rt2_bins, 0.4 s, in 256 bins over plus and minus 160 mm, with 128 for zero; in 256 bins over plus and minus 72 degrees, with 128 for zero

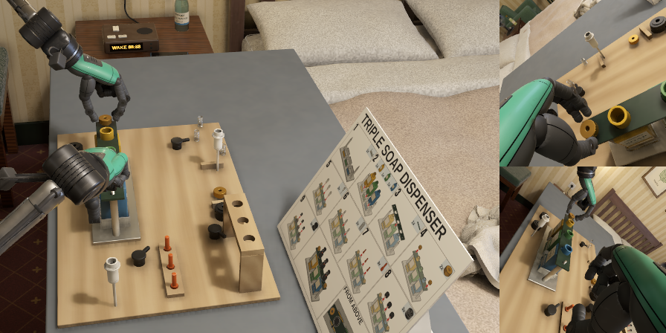R 476 -238 203, 13 26 -96, 17 95 28, 21, tips 16 21 106, 17 72 107, 6 43 75, -10 40 66, -22 39 59. L 501 141 139, 1 -2 -100, -100 -9 0, 28, tips 15 -25 124, 24 -68 125, 6 -68 125, -10 -41 66, -21 -39 59. Base. Camera 483 -1174 902, 20 80 -56, 98 -22 4

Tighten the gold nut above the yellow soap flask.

0 128 128 128 128 128 128 198 128 128 128 128 128 128 128 128 128 128 128 128 128 128 128 129 129 127 128 129 207 180 128 128 128 128 128 128 128 128 128 128 128 128 128 128 128 128 128 128
